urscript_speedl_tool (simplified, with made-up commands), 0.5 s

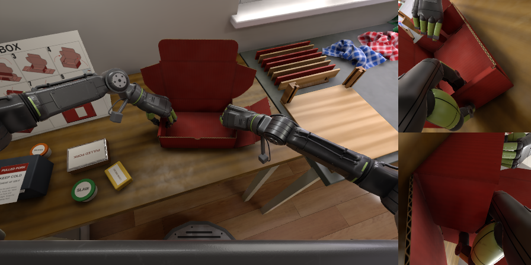R 116 565 441, 2 59 80, -100 -2 4, 0, tips 18 36 106, 19 50 108, 7 45 63, -10 43 56, -22 42 51. L -127 566 401, 2 100 5, -100 2 3, 10, tips 16 -34 122, 21 -59 124, 8 -59 122, -11 -44 56, -22 -42 51. Base. Head 0 57. Camera 1408, 0 84 54, 100 0 0

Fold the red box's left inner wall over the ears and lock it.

right: speedl(in_tool([0.004, 0.001, 0.005, 0.02, 0.35, 0.01]), a=5)
right: rq_move(196)
right: set_thumb([-0.006, -0.046, 0.008])
right: set_index([-0.009, 0.056, 0.005])
right: set_middle([0.000, -0.004, 0.007])
right: set_ring([0.001, -0.004, 0.008])
right: set_little([-0.001, -0.002, 0.007])
left: speedl(in_tool([0.001, 0.004, -0.058, -0.02, 0.00, 0.06]), a=5)
left: rq_move(255)
left: set_thumb([0.000, 0.000, 0.000])
left: set_index([0.000, 0.000, 0.000])
left: set_middle([0.000, 0.000, 0.000])
left: set_ring([0.000, 0.000, 0.000])
left: set_little([0.000, 0.000, 0.000])
set_base([0.000, 0.000, 0.000])
set_head([0.00, 0.00])
